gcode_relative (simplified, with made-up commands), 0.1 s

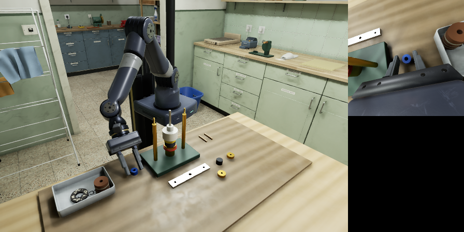R 381 -491 850, 69 -15 -71, -21 -98 0, 38. Base. Camera 849 -804 1360, -59 65 -48, 73 68 1

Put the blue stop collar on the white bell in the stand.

G91 G1 X-0.1 Y0.3 Z0.0 A0.0 B0.0 C0.0 S14.9
